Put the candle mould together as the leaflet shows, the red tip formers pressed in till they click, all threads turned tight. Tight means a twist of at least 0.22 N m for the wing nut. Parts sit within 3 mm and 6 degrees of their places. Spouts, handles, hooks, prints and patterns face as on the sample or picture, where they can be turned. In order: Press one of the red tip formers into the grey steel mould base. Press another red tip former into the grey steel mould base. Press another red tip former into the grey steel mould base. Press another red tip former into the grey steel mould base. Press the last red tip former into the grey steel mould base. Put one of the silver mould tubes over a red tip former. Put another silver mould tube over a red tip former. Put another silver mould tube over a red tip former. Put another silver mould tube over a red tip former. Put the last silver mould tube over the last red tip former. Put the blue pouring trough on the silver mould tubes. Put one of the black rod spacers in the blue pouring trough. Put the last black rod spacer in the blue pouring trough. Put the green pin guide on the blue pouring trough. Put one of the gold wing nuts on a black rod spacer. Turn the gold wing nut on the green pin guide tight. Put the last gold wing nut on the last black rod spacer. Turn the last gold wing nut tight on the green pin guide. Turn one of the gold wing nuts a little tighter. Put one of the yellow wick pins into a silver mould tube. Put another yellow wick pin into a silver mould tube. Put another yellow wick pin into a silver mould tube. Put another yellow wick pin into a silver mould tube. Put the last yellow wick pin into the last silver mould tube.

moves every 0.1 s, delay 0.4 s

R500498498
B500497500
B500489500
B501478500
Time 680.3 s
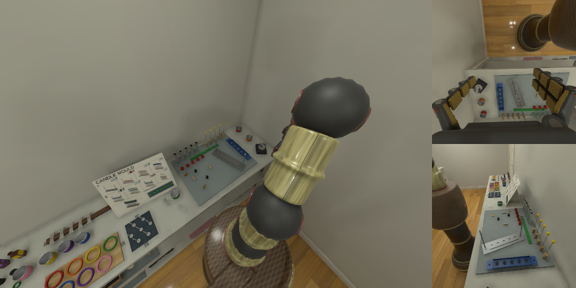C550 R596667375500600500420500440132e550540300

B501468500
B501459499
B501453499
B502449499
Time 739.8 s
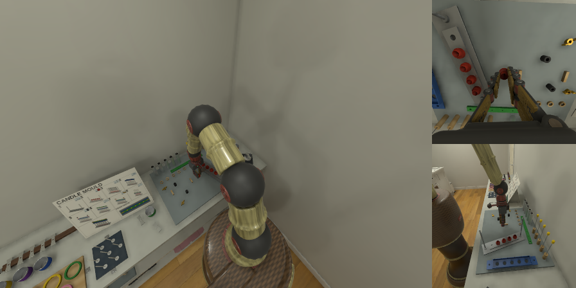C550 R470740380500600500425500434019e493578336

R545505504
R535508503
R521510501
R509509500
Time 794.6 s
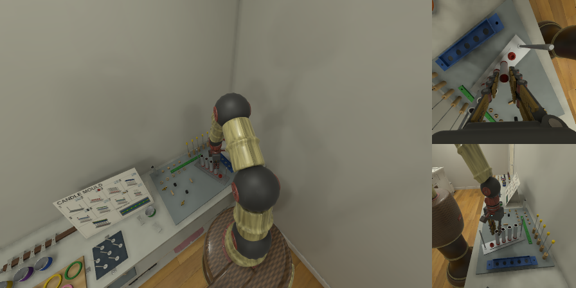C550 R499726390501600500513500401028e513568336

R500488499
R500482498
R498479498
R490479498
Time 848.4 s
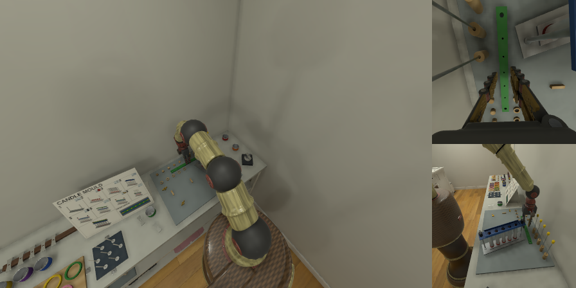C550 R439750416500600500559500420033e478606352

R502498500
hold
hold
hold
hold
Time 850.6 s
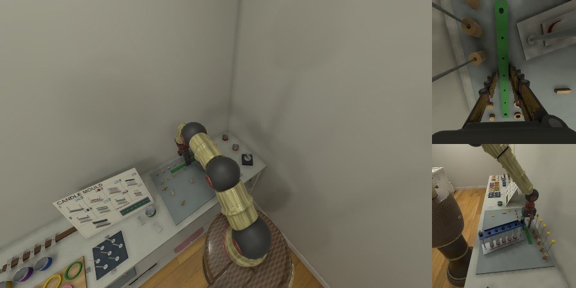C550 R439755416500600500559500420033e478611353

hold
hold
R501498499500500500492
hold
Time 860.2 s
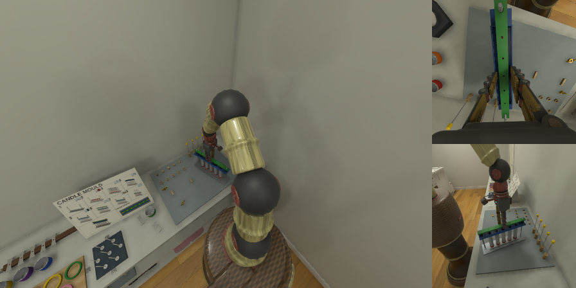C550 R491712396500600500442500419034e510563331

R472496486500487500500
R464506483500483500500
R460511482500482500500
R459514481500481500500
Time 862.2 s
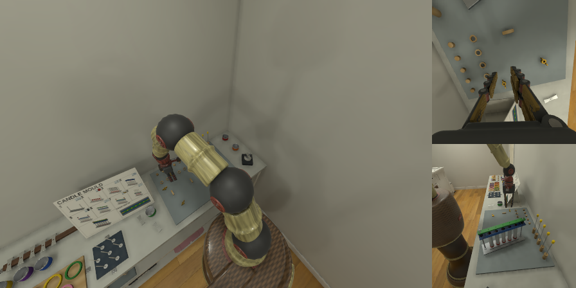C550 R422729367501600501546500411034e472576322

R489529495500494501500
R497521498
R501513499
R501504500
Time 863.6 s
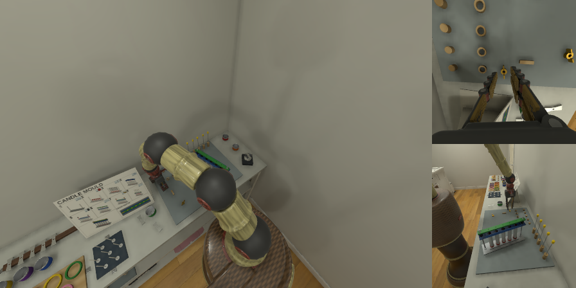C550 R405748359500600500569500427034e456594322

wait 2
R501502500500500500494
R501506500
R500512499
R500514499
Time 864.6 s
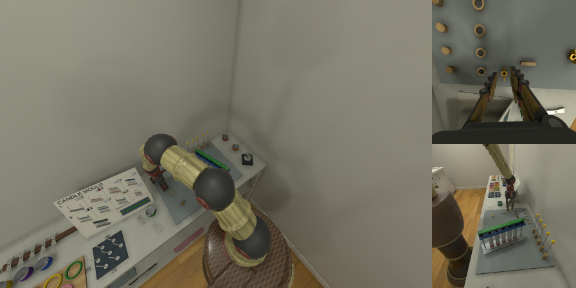C550 R405752359501600500569500427029e455597322

hold
hold
R502499500500501500482
R502500500
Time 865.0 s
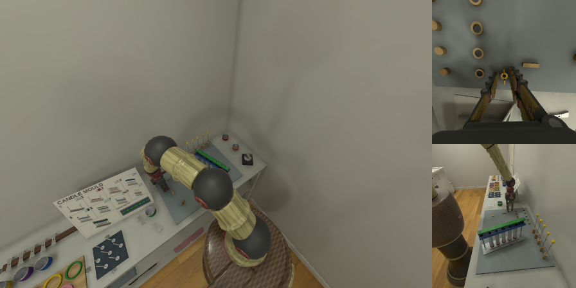C550 R405755359501600500569500427028e455600323

hold
hold
hold
hold
hold
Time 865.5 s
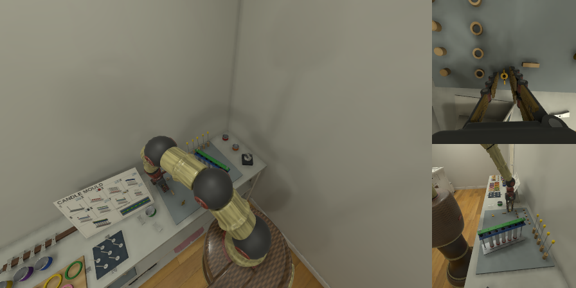C550 R405756359501600500568500427028e454600323

hold
R501498500500500501493
R501497500
R502493500
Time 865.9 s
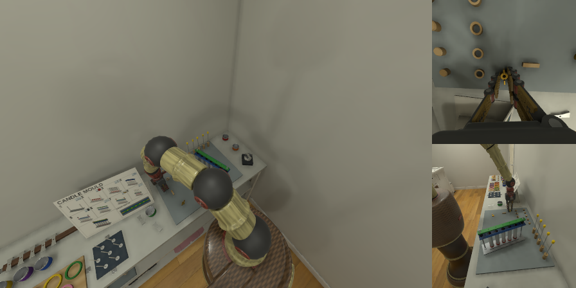C550 R405756359501600500568500427017e454601323

R503487500
R507479505500502500500
R512472511500506500500
R521467520500510500500
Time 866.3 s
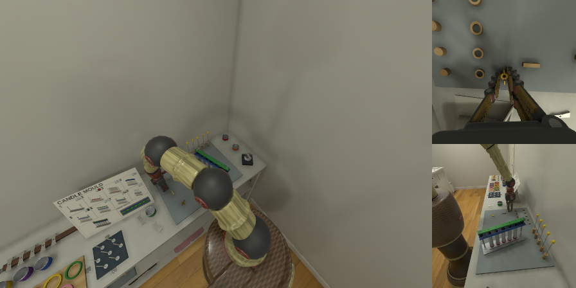C550 R405756359500600500568500427016e455600323

R527465527500513500500
R532464531500516499500
R534465533500517499500
R535466534500517499500
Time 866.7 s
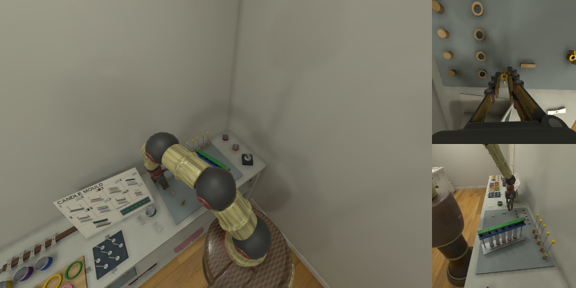C550 R408749362500600500565500424016e458594323

R535467534500518500500
R536467535500518499500
R536467535500518499500
R536468535500518499500
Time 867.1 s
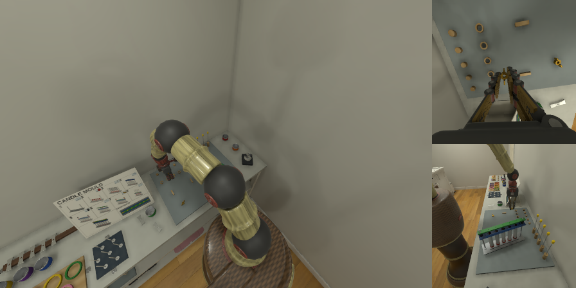C550 R419735374500600500548501412016e468584327

R536467535500518500500
R536468535501517500500
R536468535501517499500
R535471534500518499500
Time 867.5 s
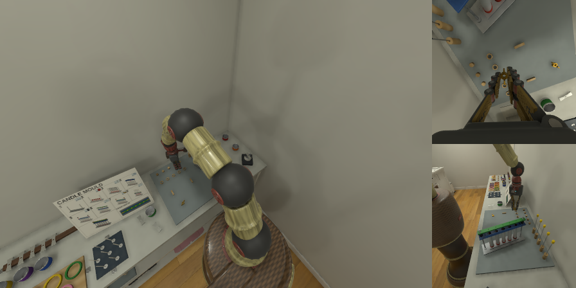C550 R433722388500600500524500403016e479576331

R533474533500517500500
R530481528500515500500
R524486523501512499500
R516496514500508499500
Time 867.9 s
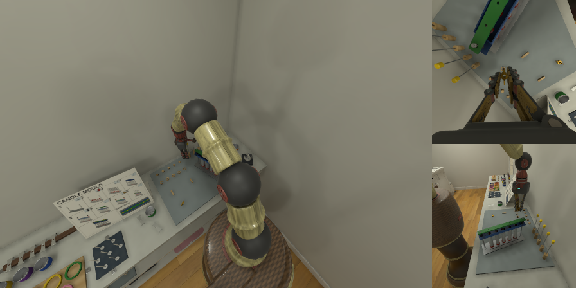C550 R448709402500600500499500400016e489571334

R508501508
hold
R501499499501501500500
hold
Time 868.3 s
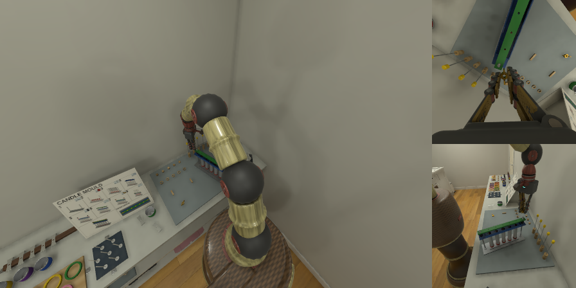C550 R460701414500600500477500403016e496569337

hold
hold
hold
hold
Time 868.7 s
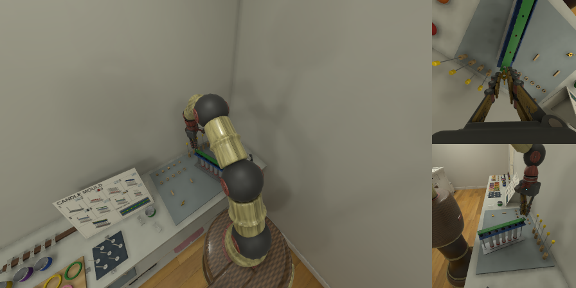C550 R462702417500600500474500404016e497570339

hold
R500498498
R499498497
hold
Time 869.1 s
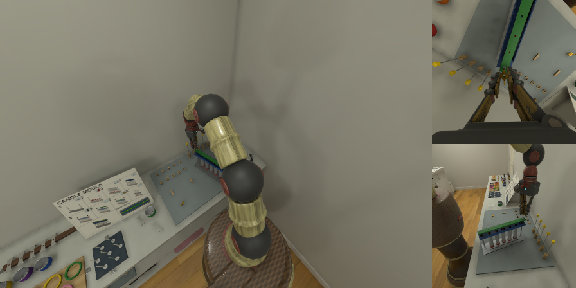C550 R462702417500600500473500404016e497570339

hold
hold
hold
hold
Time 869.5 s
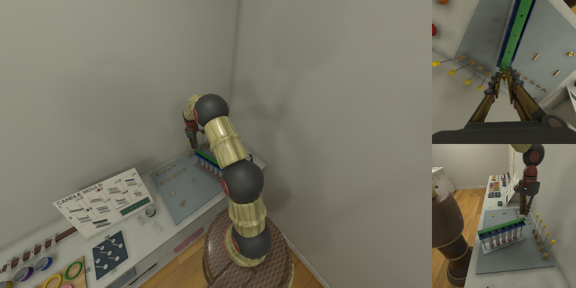C550 R461702416500600500473500404016e497570339

hold
R503500498
R505503498
R507505497
R508506497
R506506498
R503505499
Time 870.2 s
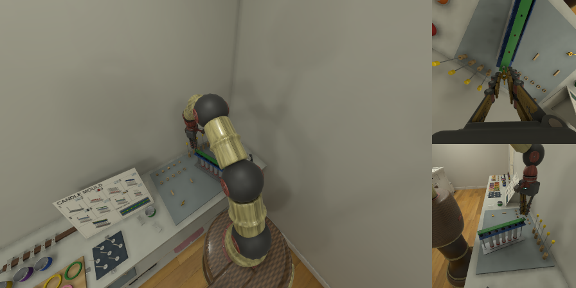C550 R462702416500600500473500404016e497570339

R500505499
R500505498
R501505498
R501504499
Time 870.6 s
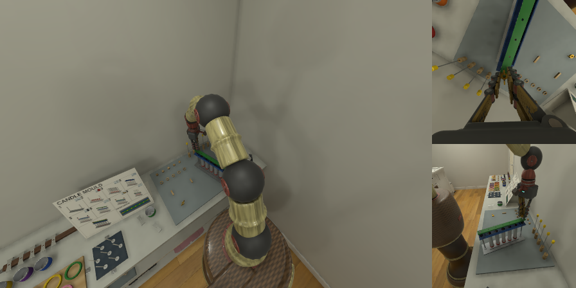C550 R464705416500600500473500404016e498571339

hold
hold
hold
hold
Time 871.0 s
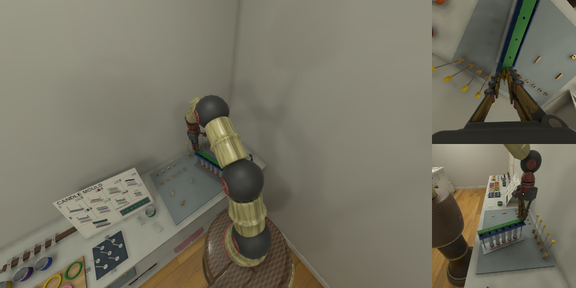C550 R464708416500600500473500404016e498572340

R501498498500508500500
R501498498500519500500
R501498498500537500500
R501498498500553500500
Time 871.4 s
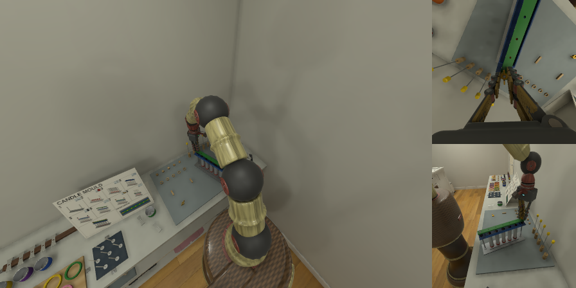C550 R464709416500600500473500404016e498573340

R501498498500561500500
R501498498500563500500
R500498498500563500500
R500498498500563500500
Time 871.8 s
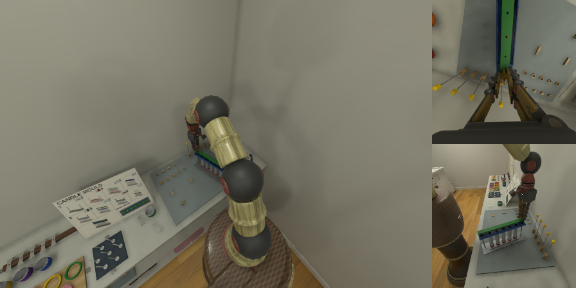C550 R464709416500600500440500420016e498573340

R500498498500563500500
R500498498500563500500
R500498498500563500500
R500498499500563500500
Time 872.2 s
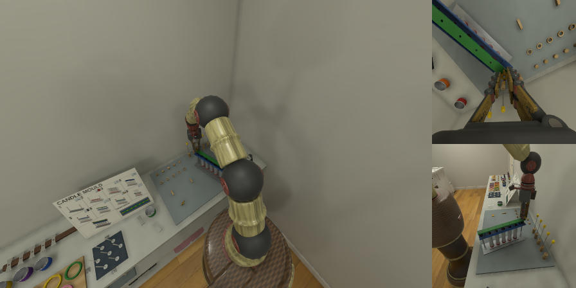C550 R464709415500600500400500496016e498573340

R500498499500562500500
R501498499500562500500
R501498499500563500500
R501498499500563500500
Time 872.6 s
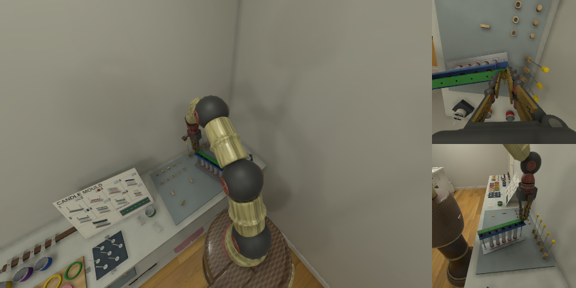C550 R464709415500600500434500575016e498573340

R501498499500563500500
R501498499500560500500
R501498499500546499500
R501498499500530499500
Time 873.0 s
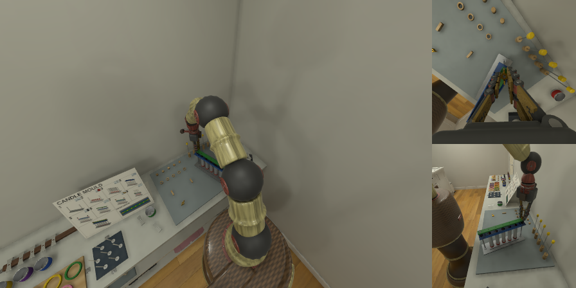C550 R464709416500600500518500598016e498573340

R501498499500515500500
hold
hold
R501498498500498500529
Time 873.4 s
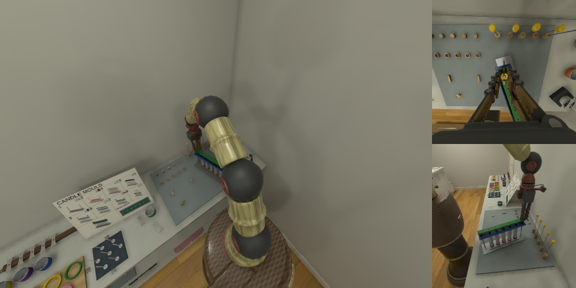C550 R464709416500600500579500561016e497573340

R501498498500497500500
hold
hold
R501498499500499500500
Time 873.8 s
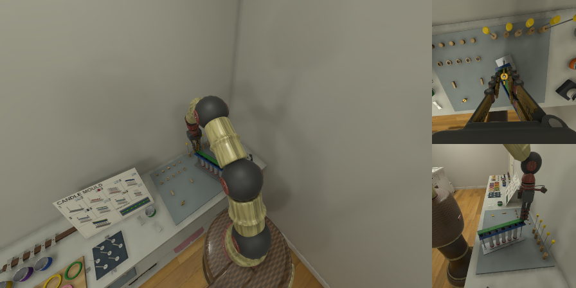C550 R464709416500600500584500554016e497573341

R500498499500497500500
R500499499500484500500
R500499499500468500500
R500498499500453500500
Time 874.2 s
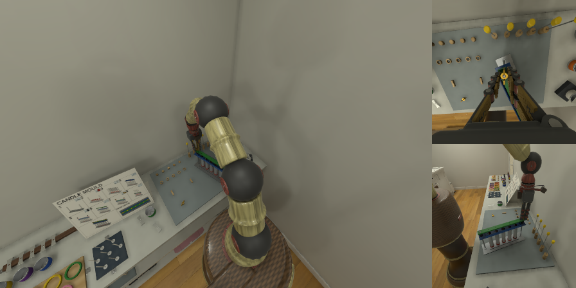C550 R464709416500600500583500556020e497573340

R500498498500443500500
R501498498500439500500
R501498498500438500500
R501498499500437500500
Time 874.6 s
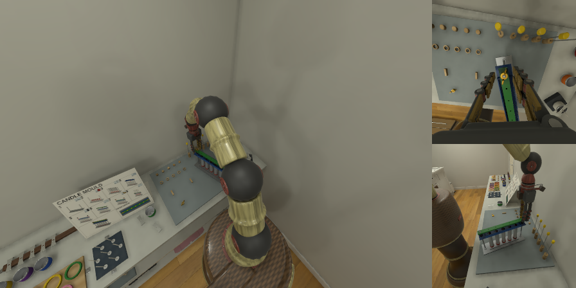C550 R464709416500600500562500579045e497573341

R501498498500437500500
R501499498500438500500
R501498499500438500500
R501498499500437500500
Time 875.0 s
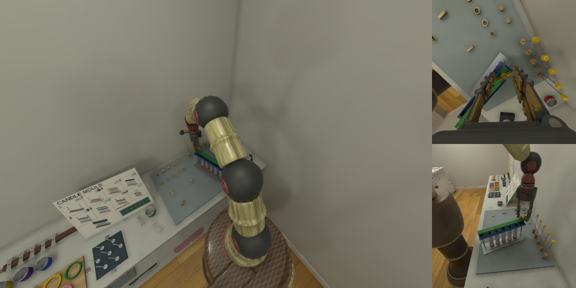C550 R464709416500600500480500598045e497573341

R501498499500437500500
R501499499500438500500
R501499499500438500500
R501498499500438500500
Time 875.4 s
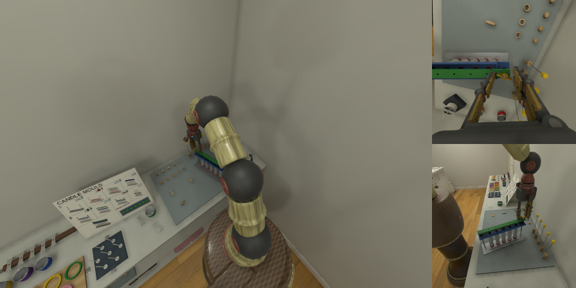C550 R464709416500600501411500546045e497573340

R500498499500437500500
R500498499500437500500
R500499499500438499500
R501498500500438499500
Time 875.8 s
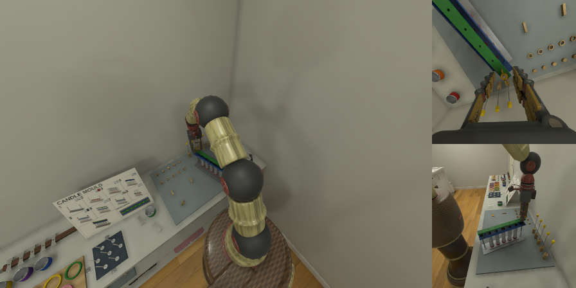C550 R464709416500600501409500459045e497573340

R500498499500437500500
R500498499500437500500
R501498498500438500500
R501498499500438500500
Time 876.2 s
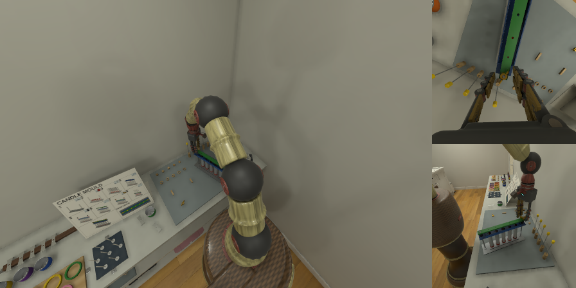C550 R464709416500600500474500403045e497573341

R500498499500438500500
R500499499500437500500
R500498499500439500500
R501498499500447500500
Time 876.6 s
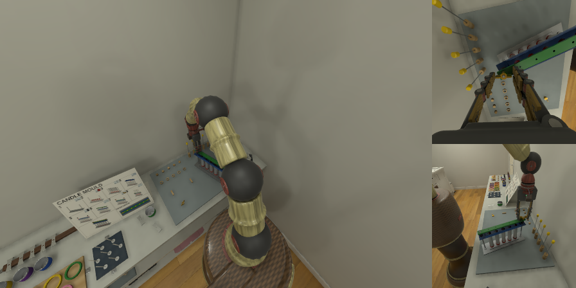C550 R464709416500600500559500419045e497573341

R500498498500458500500
R501498498500475500500
hold
hold
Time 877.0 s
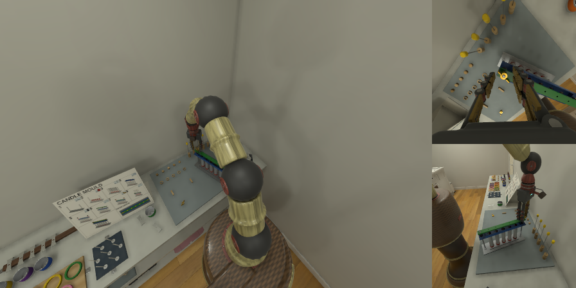C550 R464709416500600500600500494045e497573341

R500499499500500500500
hold
hold
R500498499500499500464
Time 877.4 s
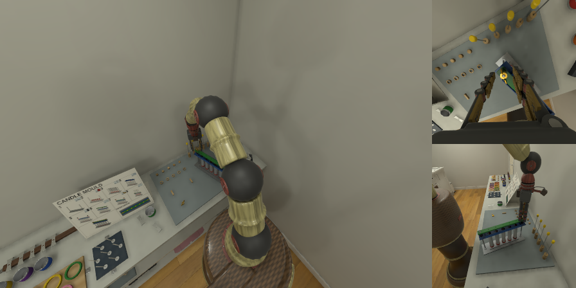C550 R464709416500600500597500524045e497573341

hold
R501498498500499500500
hold
hold
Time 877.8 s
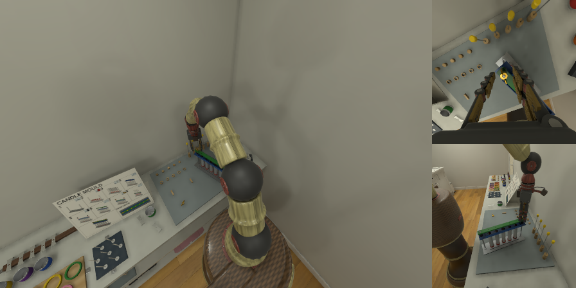C550 R464709416500600500597500524045e497573341

R500498499500503500500
R500498499500517500500
R500498499500533500500
R501499499501548500500
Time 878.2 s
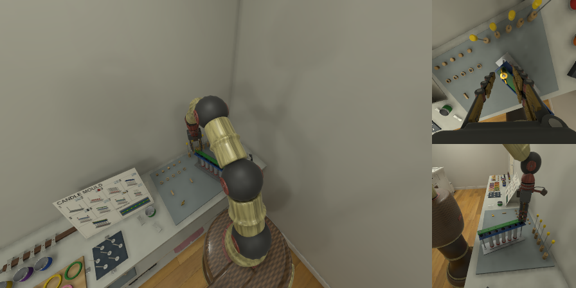C550 R464709416500600500597499526045e497573341

R501499499501557500500
R500498499501562501500
R501498498500563500500
R501498498500563500500
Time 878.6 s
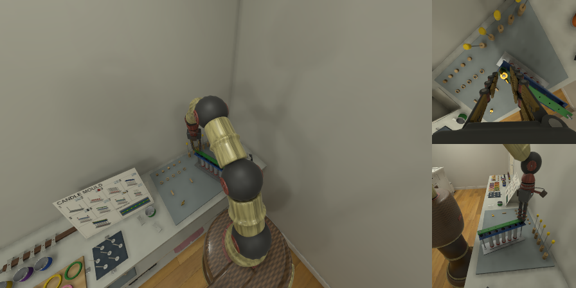C550 R464709416500600500600500494027e497573341

R501498498500563500500
R501498498500563500500
R501498498500562500500
R501498498500562500500
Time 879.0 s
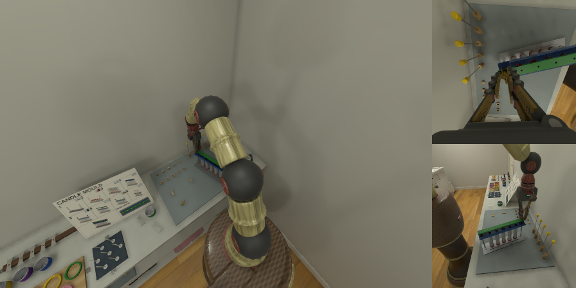C550 R464709416500600501559500420016e498573340

R501498498500563500500
R501498498500563500500
R500498498500563500500
R500498498500563500500
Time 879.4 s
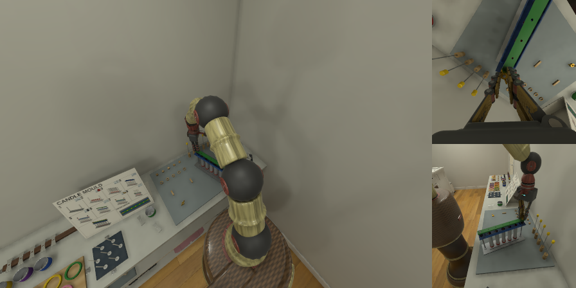C550 R464709416500600501475501403015e497573340

R500498498500562500500
R500498498501562500500
R500498498501563500500
R500498499500563500500
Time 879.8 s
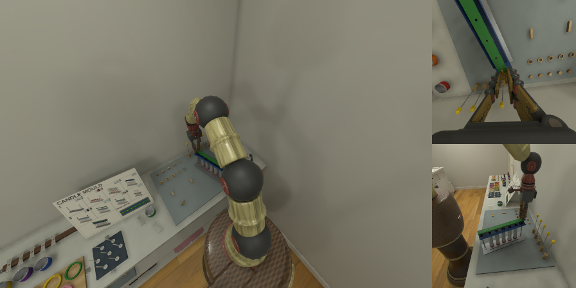C550 R464709416500600500409500460015e497573340

R501498499500563500500
R501498499501563500500
R501498499501563500500
R501498499501562500500
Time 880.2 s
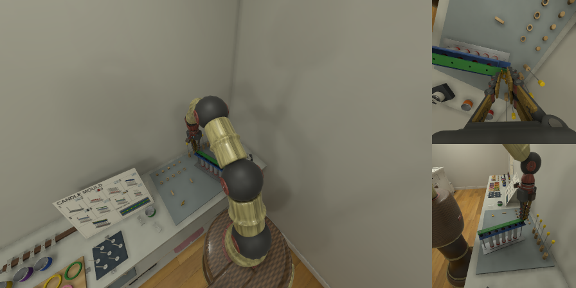C550 R464709416500600500411500546015e497573340

R501498499500562500500
R501498499500563500500
R501498499501562500500
R501498499501555500500
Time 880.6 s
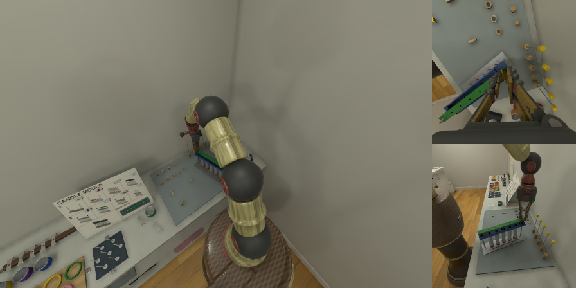C550 R464709416500600500480500598015e497573341

R501498499500544500500
R501498499500526500500
R501498498500510500500
hold
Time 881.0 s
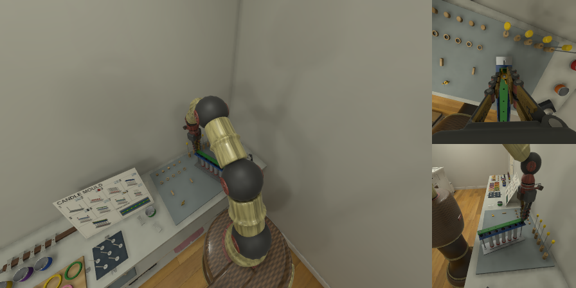C550 R464709416500600500563500578015e498573341

hold
R501498498500499500530
R501498498500497500500
hold
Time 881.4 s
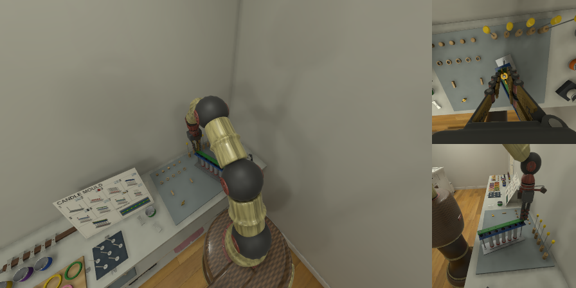C550 R464709416500600500584500554015e498573340

hold
R501498499
R501499500500497500500
R500499500500484500500
R500499499500469500500
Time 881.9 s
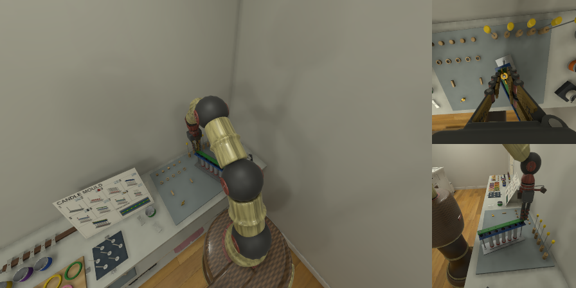C550 R464709415500600500583500556017e498573340

R500498498500454500500
R501498498500444500500
R500498499500438500500
R500498499500437500500
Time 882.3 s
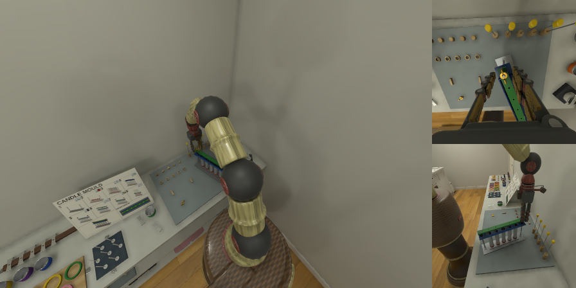C550 R464709416500600500577500563046e497573341

R500498499500437500500
R501498499500438500500
R501498499500438500500
R501498498500438500500
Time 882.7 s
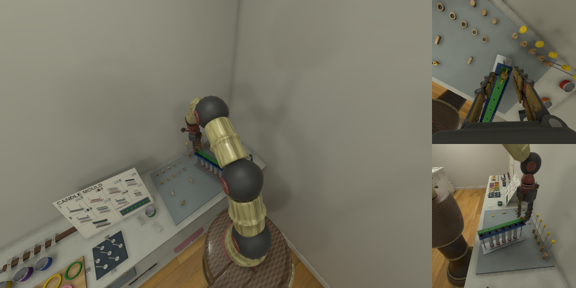C550 R464709416500600500514500599045e497573341

R501498498500437500500
R500499499500437500500
R500499499500438500500
R500498499500438500500
